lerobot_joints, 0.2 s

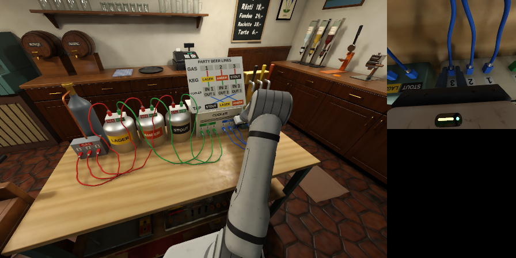R joints 34 37 86 30 36 -58, 670 -337 857, 50 2 -86, -3 100 0, 19. Torso joints 350. Base. Camera 8 129 1396, 78 -20 -60, -24 -97 0
{"j1.pos": 34.4, "j2.pos": 37.0, "j3.pos": 85.5, "j4.pos": 30.3, "j5.pos": 36.2, "j6.pos": -57.8, "grip.pos": 17, "t1.pos": 350.2, "forward.pos": 0.0, "left.pos": 0.0, "turn_left.pos": 0.0}

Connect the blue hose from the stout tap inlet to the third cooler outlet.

{"j1.pos": 34.4, "j2.pos": 37.0, "j3.pos": 85.6, "j4.pos": 30.4, "j5.pos": 36.2, "j6.pos": -57.9, "grip.pos": 24, "t1.pos": 350.2, "forward.pos": 0.1, "left.pos": 0.0, "turn_left.pos": 0.0}
